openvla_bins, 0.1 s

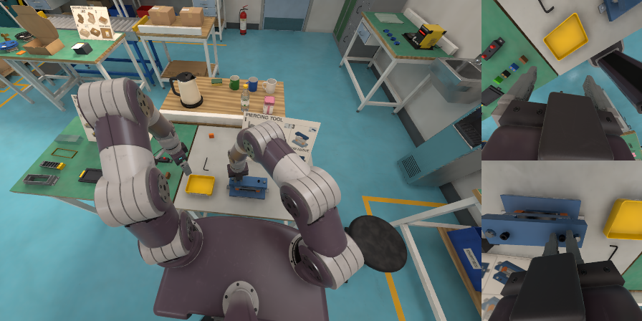R -14 96 881, 0 54 84, -99 13 -8, 19. L -263 20 766, 1 55 84, 63 64 -43, 94. Base. Camera 917, 0 -54 -84

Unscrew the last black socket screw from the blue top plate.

128 127 127 128 136 140 51 128 128 128 128 128 128 255 128 128 128
